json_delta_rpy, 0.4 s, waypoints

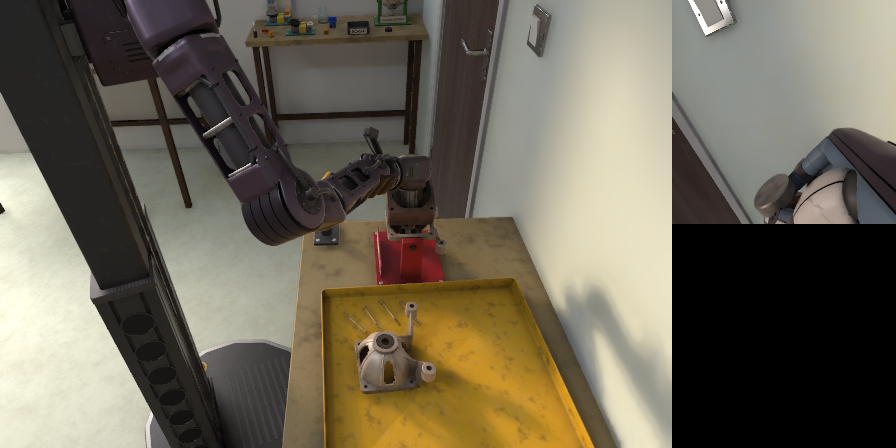R 497 -56 225, 32 81 -49, 93 -38 -1, 0, tips 13 34 103, 14 43 103, 6 37 56, -8 34 50, -18 33 45. Base. Camera 53 -822 767, 26 74 -62, 93 -36 -4

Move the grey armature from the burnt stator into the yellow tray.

{"arm": {"position": {"x": -0.3, "y": -3.5, "z": 16.8}, "rotation": {"roll": 1.8, "pitch": -1.1, "yaw": -0.1}, "thumb": {"thumb_x": 4.3, "thumb_y": 28.1, "thumb_z": -16.0}, "index": {"index_x": 5.8, "index_y": -25.2, "index_z": -16.4}, "middle": {"middle_x": 0.0, "middle_y": 1.0, "middle_z": -2.5}, "ring": {"ring_x": 0.0, "ring_y": 1.0, "ring_z": -3.2}, "little": {"little_x": 0.0, "little_y": 1.0, "little_z": -1.5}}, "base": {"forward": 0.0, "left": 0.2, "turn_left": 0.0}}
